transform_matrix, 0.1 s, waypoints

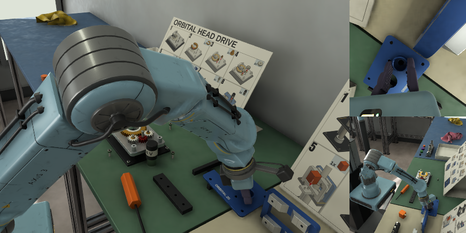R 604 -62 24, 33 -10 -94, -53 -84 -10, 31. Base. Camera 221 -458 542, 36 77 -52, 92 -40 5
matrix: 0.779 -0.530 0.334 0.604 -0.528 -0.843 -0.104 -0.062 0.337 -0.096 -0.937 0.024; gripper: 0.031
base: 0.000 0.000 0.000

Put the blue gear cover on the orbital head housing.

matrix: 0.784 -0.519 0.339 0.585 -0.520 -0.849 -0.098 -0.034 0.338 -0.100 -0.936 0.057; gripper: 0.000
